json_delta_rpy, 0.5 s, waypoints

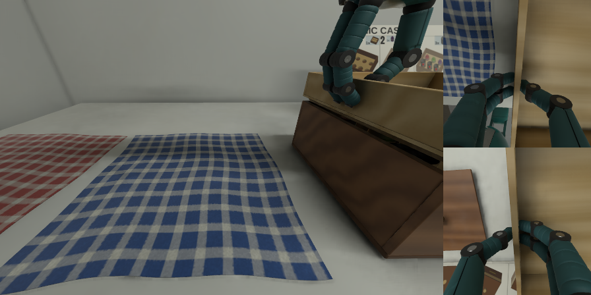R 409 -415 948, -1 -2 -100, -2 100 -2, 2, tips 0 -11 145, 12 8 145, -12 8 146. L 408 -175 947, 0 -1 -100, 3 -100 1, 2, tips 0 9 145, 12 -10 147, -12 -10 146. Base. Head 0 30. Camera 193 0 988, 87 0 -50, 0 -100 0

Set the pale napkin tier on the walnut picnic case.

{"right": {"position": {"x": -0.2, "y": 1.7, "z": -13.4}, "rotation": {"roll": 0.1, "pitch": 0.1, "yaw": 0.1}, "grip": 0.00, "thumb": {"thumb_x": 0.0, "thumb_y": 24.5, "thumb_z": -13.6}, "index": {"index_x": 0.0, "index_y": -17.3, "index_z": -8.6}, "middle": {"middle_x": 0.0, "middle_y": -18.2, "middle_z": -9.5}}, "left": {"position": {"x": 0.5, "y": -1.3, "z": -11.9}, "rotation": {"roll": 0.2, "pitch": -0.2, "yaw": -0.7}, "grip": 0.00, "thumb": {"thumb_x": 0.0, "thumb_y": -23.0, "thumb_z": -13.1}, "index": {"index_x": 0.0, "index_y": 22.6, "index_z": -10.9}, "middle": {"middle_x": 0.0, "middle_y": 20.2, "middle_z": -10.7}}, "base": {"forward": 0.5, "left": 0.1, "turn_left": 0.0}}
